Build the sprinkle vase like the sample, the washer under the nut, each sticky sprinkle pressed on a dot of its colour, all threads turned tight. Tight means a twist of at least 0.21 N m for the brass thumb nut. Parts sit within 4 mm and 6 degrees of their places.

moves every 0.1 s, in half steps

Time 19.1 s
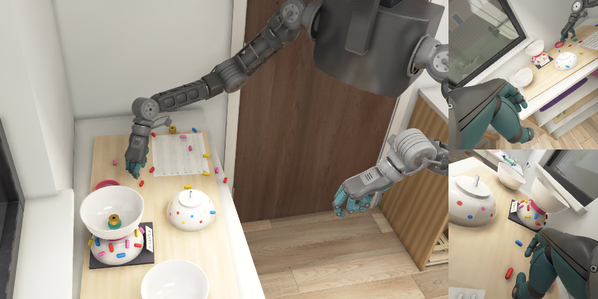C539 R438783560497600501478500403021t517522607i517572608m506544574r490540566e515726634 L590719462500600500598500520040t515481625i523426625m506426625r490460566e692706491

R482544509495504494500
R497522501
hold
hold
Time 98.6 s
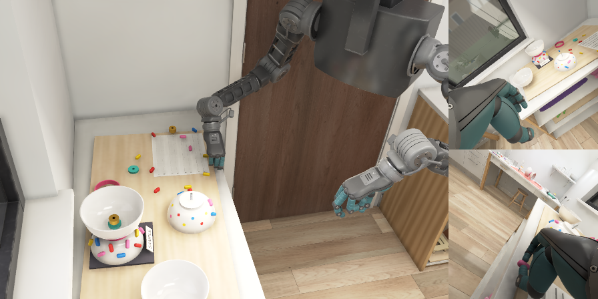C539 R506792582500600498520498402000t517535606i518557608m507544567r490540559e559736671 L590719462500600500598500520040t515481625i523426625m506426625r490460566e692706491

Rt501504498i501495498m500500497
Ri501496498m500500497r500501498
R500496500500502500500t500503499m500501498r500501499
R496474495499504497500t500502499i501497498m500501500r500501500
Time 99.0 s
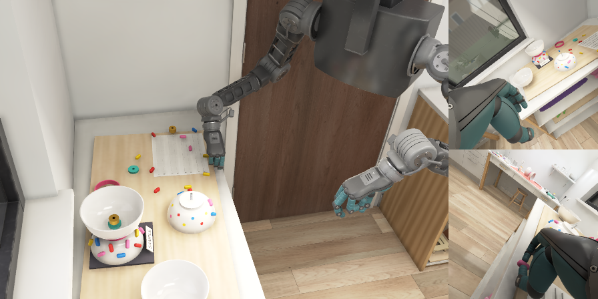C539 R506792582500600498519498402001t518535606i519557608m507544564r490542557e559736671 L590719462500600500598500520040t515481625i523426625m506426625r490460566e692706491

R488452489500510493500i500498499m500500502r500500502
R468438476500524486500m500500503e480512472
R451438462500538476500r500499502e472520449
R441448452499544470500m500500502r500500502e461520437
